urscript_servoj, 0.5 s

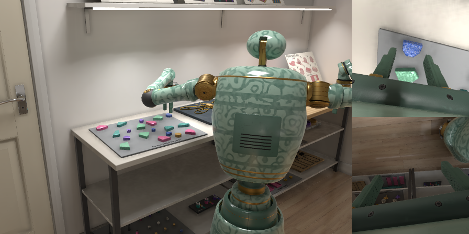R joints 73 84 -43 123 -133 133 109, 399 -401 152, 0 0 -100, -87 49 0, 110. L joints 28 72 -2 97 121 -131 16, 442 528 54, 0 0 -100, -64 -77 0, 52. Torso joints 213. Base. Camera -1323 6 638, 91 24 -32, 26 -97 0
servoj([1.2788, 1.4672, -0.7518, 2.1419, -2.3152, 2.3200, 1.8968]) # right
rq_move(0) # right
servoj([0.4883, 1.2487, -0.0342, 1.6958, 2.1118, -2.2926, 0.2789]) # left
rq_move(134) # left
set_torso([0.213])
set_base([0.000, 0.000, 0.0000])

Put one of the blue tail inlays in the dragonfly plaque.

servoj([0.4415, 1.1986, -0.0163, 1.6903, 2.0280, -2.2503, 0.2464]) # left
